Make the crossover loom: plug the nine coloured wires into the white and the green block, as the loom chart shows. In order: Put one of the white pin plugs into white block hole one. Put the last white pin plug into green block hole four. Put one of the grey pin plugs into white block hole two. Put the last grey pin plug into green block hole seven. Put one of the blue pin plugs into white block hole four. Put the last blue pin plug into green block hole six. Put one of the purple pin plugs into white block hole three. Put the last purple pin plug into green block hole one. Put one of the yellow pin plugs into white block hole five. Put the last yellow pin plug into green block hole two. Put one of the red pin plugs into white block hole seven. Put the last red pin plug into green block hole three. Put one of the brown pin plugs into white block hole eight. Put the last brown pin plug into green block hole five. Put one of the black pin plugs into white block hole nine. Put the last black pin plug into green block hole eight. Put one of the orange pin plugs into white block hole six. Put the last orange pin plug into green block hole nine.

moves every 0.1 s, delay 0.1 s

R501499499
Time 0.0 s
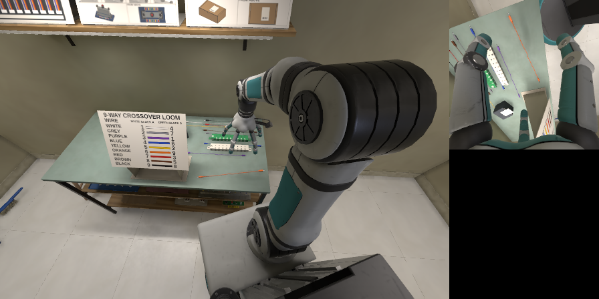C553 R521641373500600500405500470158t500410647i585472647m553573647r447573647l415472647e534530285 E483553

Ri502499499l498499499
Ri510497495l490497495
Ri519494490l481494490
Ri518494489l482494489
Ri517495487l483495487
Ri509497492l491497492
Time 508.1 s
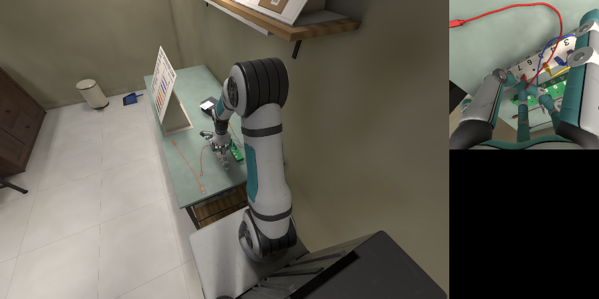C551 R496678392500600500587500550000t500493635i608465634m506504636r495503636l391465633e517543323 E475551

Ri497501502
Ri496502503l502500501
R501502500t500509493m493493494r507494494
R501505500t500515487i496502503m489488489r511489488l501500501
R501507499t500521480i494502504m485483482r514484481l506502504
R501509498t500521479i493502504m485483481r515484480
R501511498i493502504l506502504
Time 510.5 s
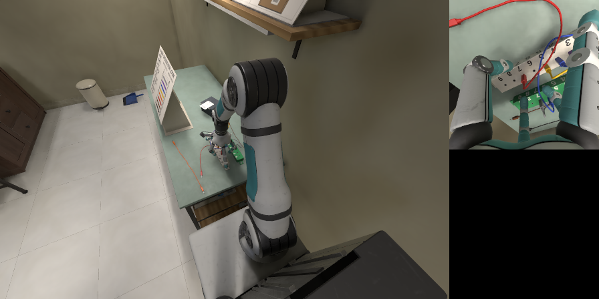C551 R496679392500600500587500550073t500456646i610465632m527537647r474536647l388463630e516544323 E475551

R501496499
R501496500
R501496500
R501496499
R501496499
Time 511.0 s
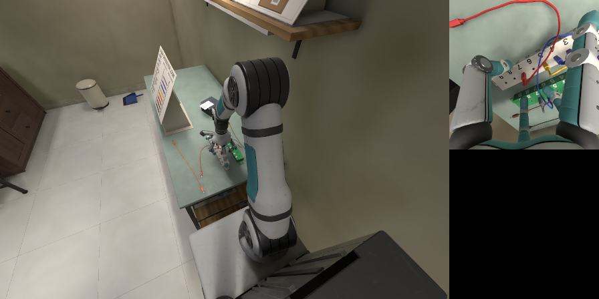C551 R496677392500600500587500550074t500455646i610465632m527536647r474536647l388463629e517543322 E475551

R501496499499500500500
R502494498497500499500
R503492495495500497500
R505490492491500495500
R506489491489500494500
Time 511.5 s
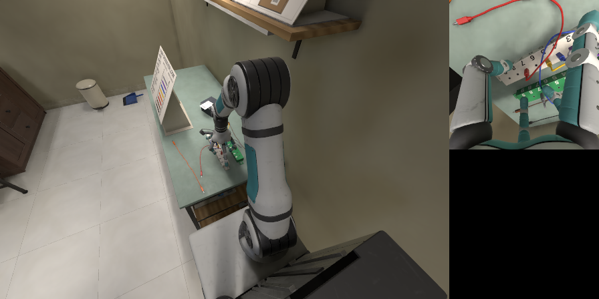C551 R498674390505600492587500550074t500455646i610465632m527536647r474536647l388463629e517543322 E475551

R506490490488500493500
R506490490488500493500
R506489491489500493500
R506488491489500494500
R506487491489500494500
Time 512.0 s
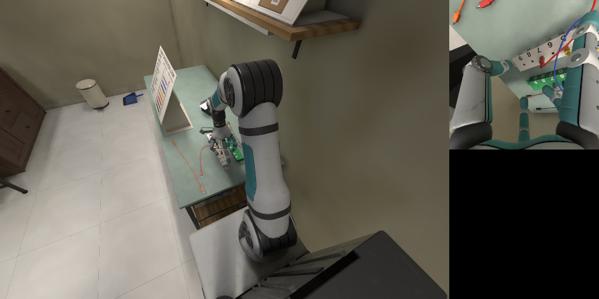C551 R501668384517594471587500550074t500455646i610465632m527536647r474536647l388463629e515546326 E475551

R504484493492500495500
R502478496
R501473498
R501471499
R501474500499500500500
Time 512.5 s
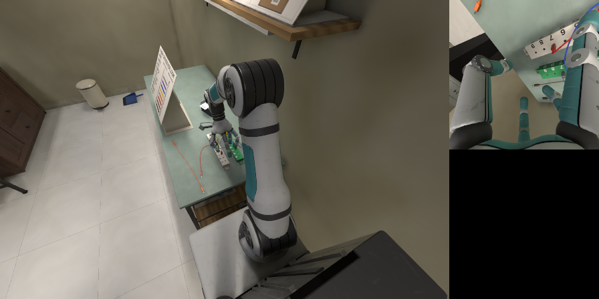C551 R502655382521591464586500550074t500455646i610465632m527536647r474536647l388463629e515543322 E475551

R501477500
R501484499
R501492499
hold
hold
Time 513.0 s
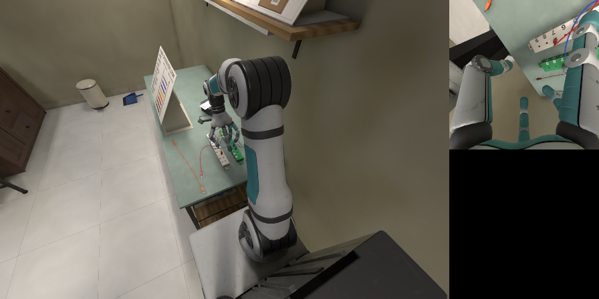C551 R502648382521591463586500550074t500455646i610465632m527536647r474536647l388463629e516542320 E475551

R494505494503502501500t500501500i503499497m499499500r501499499
R486512487506505503500t500505496m497496496r503496495
R478519480508508504500t500508492m495494492r505494491
R472524476510510505500t500510489m494492489r506492489
R467527472513510506500t500510490m494492490r506492491
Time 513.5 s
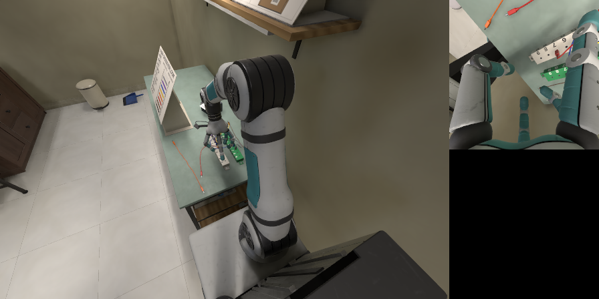C551 R492657374513595473592499540056t500464638i610464632m521529639r479529638l388463629e515539314 E475551

R466528470514511506500t500510494m494492494r506492495
R466529470514512505500m494492497r506492498
R467530472513511505500m496495499r503495499
R472529476511509504500t500503500m497496500r503495500
R479527482509507503500t500505500m498497500r502497500
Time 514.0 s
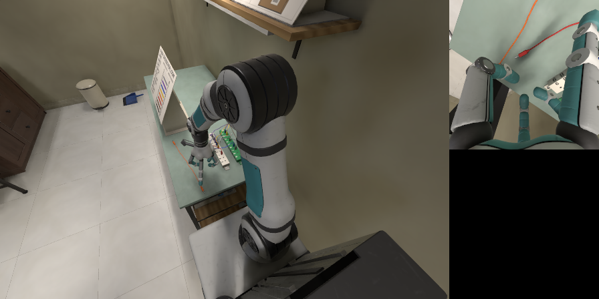C551 R473673360502600496598499521033t500474633i610464632m514520633r486519633l388463629e511536306 E475551

R489523490505504502500t500499499m498496499r502497499
R497517497t500502497i500500499m496494497r504495497l502501502
R501508500t500501500i503499497m500500499r501500500l500501500
R502502500t500505499i502499498m499499499r502498499l501501502
Rt500507497i499500500m497496497r503496497l503501503
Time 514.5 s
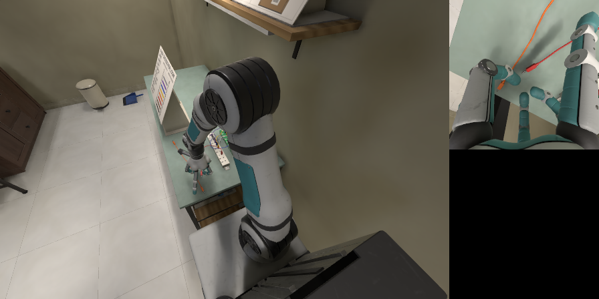C551 R470681358500600500598500517024t500478631i609465632m512516631r489515632l388464629e507538308 E475551

R501499499t500500501i503499497m501501501r498502501l499500500
Rt500498502
Ri503499497l496499496
R501500501t500501501i505498496m500500501r500499501l497499497
R500509508t500501500m500500501r500499500l498499498
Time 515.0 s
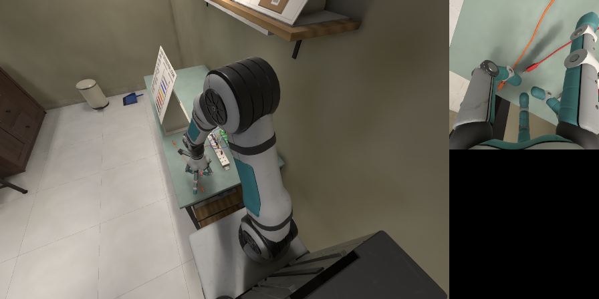C551 R470682358500600500598500517025t500479632i608465634m512516632r488517632l389464631e507538308 E475551

R499519514500501500500t500502499i502499498m499498499r502498499l500499500
R499524514t500500501i503499497m500501500r501500500l498499498
R499524510t500502499i502500498m499499499r501499499l499500499
R500518504501500501500t500500501i503499497m500500501r500500501l498500498
R501512500t500501500m499499500r500499500l499500499
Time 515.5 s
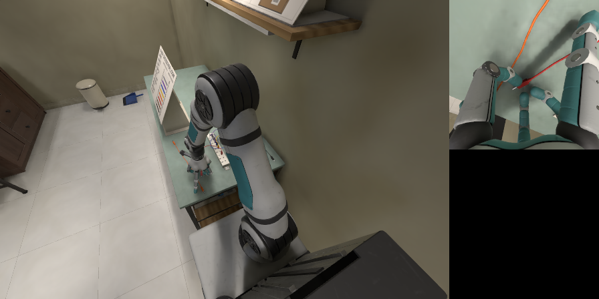C551 R469693363500600500599500516022t500481632i609465632m511516632r489515632l389464631e501545318 E475551

Rt500502499i500500499m499499499r501498499l501500501
Rt500501500i504499496m500499500r500500501l497499497
Rt500501501i504499496m500499501r501499501l497499497
R502500500t500504501m498497501r502497501
Rm497497500r503496500
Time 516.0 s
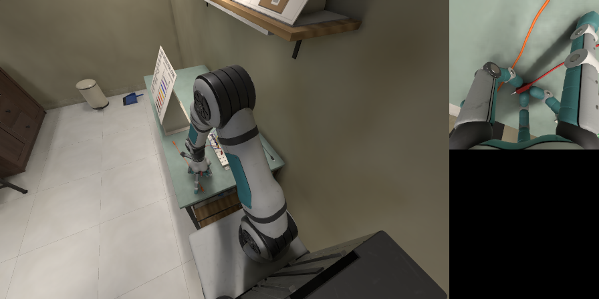C551 R469695364500600500599500516018t500483633i609465633m511514633r490513633l389464631e501546319 E475551

Rt500505500m497496500r503496500
Rt500505500m497496500r503496500
Rt500505500m497496500r503496500
Rt500501499m500500499r501499499
Rt500502497i502499498m499498497r502498497l499500499
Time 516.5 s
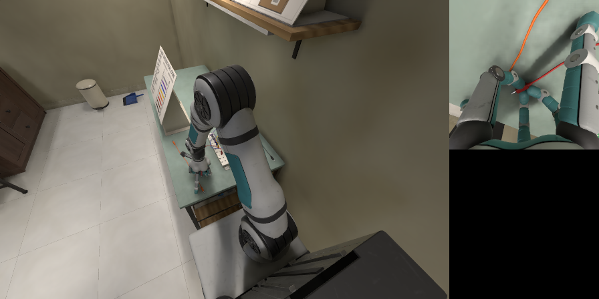C551 R469695364500600500599500516008t500488633i609465633m508511633r493510633l389464631e501546319 E475551

Ri499500500l502501502
Rt500503498i498501502l504501503
Ri497501502m498498499l504501503
Rl504501503
Ri497501502r501497499l506502505
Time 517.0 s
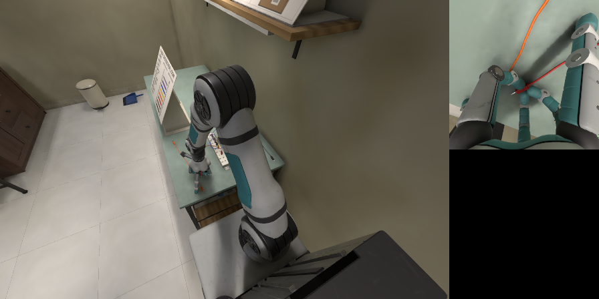C551 R469695364499600500599500516008t500489632i607465634m508511632r493510632l392465633e501546319 E475551

R501498499i494502505
R501490499500498500500m498497498r502497498l506502505
R502481500500494500500t500503498i494502505
R504480501500482500500i498501502
R505483501500470500500
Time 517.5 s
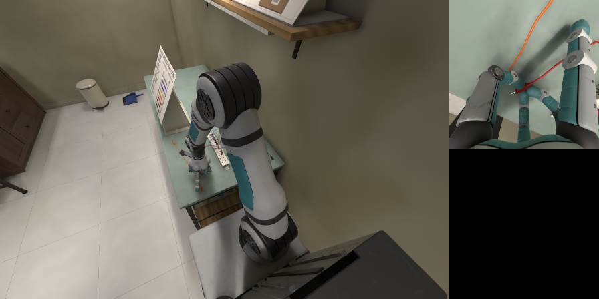C551 R470689364499600500595501530008t500488632i602467639m508510632r493510633l398467638e504543316 E475551

R505485501500463500500
R506486502500460500500
R507488501501459500500
R507491501501459500500
R508494501500459499500
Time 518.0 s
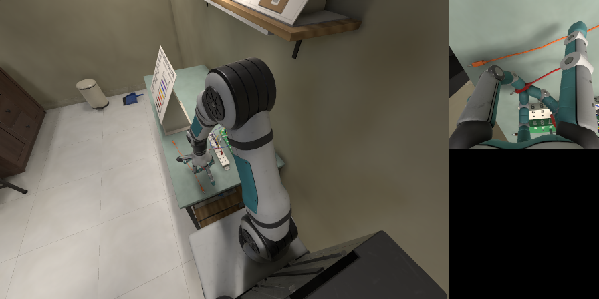C551 R473682365499600501549500587008t500488632i601468640m508510633r493510633l398467639e508539312 E475551

R510496501500459499500
R510496500500459500500
R511496500500460501500
R515497503499465504500
R519498505498471506500
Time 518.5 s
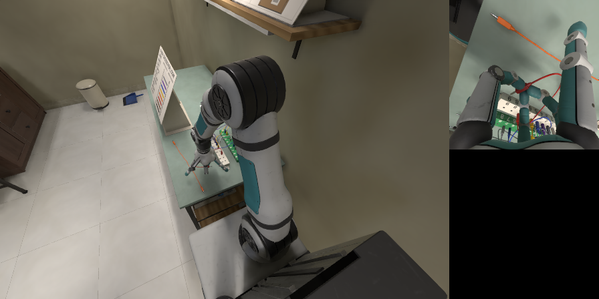C551 R478680366497600499475500597008t500488632i600468640m508510633r493510633l398467639e512538311 E475551

R522500506497475508500
R525504507496479510500
R523509507495484509500
R514513504497491505500
R504514501
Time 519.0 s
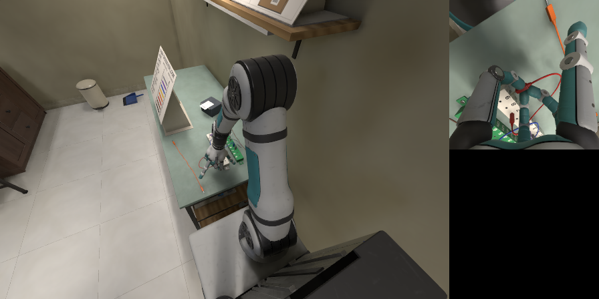C551 R488684369484598489444500583008t500488632i600468640m508510632r493510633l398467639e517541318 E475551

R501508499
hold
R501499499i501499499r501496498
hold
hold
